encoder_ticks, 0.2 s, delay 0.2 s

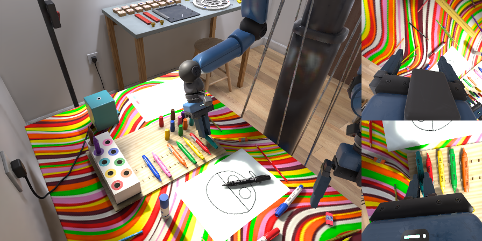R joints 10 -19 104 28 -82 91, 341 -154 49, 15 45 -88, 97 -25 4, 14. L joints 7 6 119 -3 -105 7, 507 281 249, 34 9 -94, 26 -97 0, 94. Torso joints 751. Base. Camera 905 205 711, -57 -47 -67, -64 77 0
2160,1833,3230,2371,1120,3081,14,2132,2113,3402,2017,859,2123,94,751,0,0,2048

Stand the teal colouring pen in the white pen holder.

2068,1908,3286,2201,1046,3118,0,2132,2113,3402,2017,859,2123,94,751,0,0,2048
